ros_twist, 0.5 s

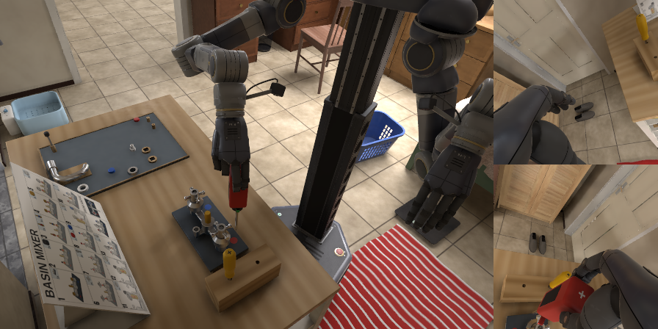R 539 7 1163, 0 1 -100, 72 69 1, 35, tips 15 21 125, 23 71 125, 7 71 125, -10 42 56, -22 42 51. L 346 351 1166, 0 0 -100, -100 0 0, 96, tips 15 12 123, 21 -106 124, 4 -106 125, -13 -107 122, -28 -104 102. Base. Camera 937 320 1693, -58 -43 -70, -62 78 4

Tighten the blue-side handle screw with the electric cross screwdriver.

right_twist: {linear: {x: -0.016, y: -0.122, z: 0.020}, angular: {x: 0.00, y: 0.01, z: -0.73}}
right_gripper: {position: 0.021}
right_thumb: {thumb_x: 0.000, thumb_y: 0.000, thumb_z: 0.000}
right_index: {index_x: 0.000, index_y: 0.000, index_z: 0.000}
right_middle: {middle_x: 0.000, middle_y: 0.000, middle_z: 0.000}
right_ring: {ring_x: 0.000, ring_y: 0.000, ring_z: 0.000}
right_little: {little_x: 0.000, little_y: 0.000, little_z: 0.000}
left_twist: {linear: {x: 0.000, y: 0.000, z: 0.000}, angular: {x: 0.00, y: 0.00, z: 0.00}}
left_gripper: {position: 0.096}
left_thumb: {thumb_x: 0.000, thumb_y: 0.000, thumb_z: 0.000}
left_index: {index_x: 0.000, index_y: 0.000, index_z: 0.000}
left_middle: {middle_x: 0.000, middle_y: 0.000, middle_z: 0.000}
left_ring: {ring_x: 0.000, ring_y: 0.000, ring_z: 0.000}
left_little: {little_x: 0.000, little_y: 0.000, little_z: 0.000}
cmd_vel: {linear: {x: 0.000, y: 0.000}, angular: {z: 0.000}}
